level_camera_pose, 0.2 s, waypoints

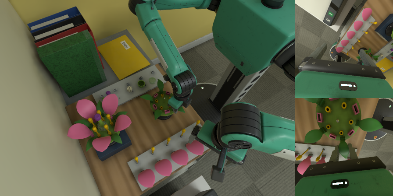R 135 779 390, 3 100 0, 67 -2 74, 30. L 179 558 138, 0 100 1, -82 0 58, 110. Base. Camera 1716, -1 87 50, 100 1 0
R534695348503600500567498574030 L545639285500600501418500558110 B500500500

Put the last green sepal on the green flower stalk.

R534697348503600499567498574000 L545639285500600500419500558110 B501500500
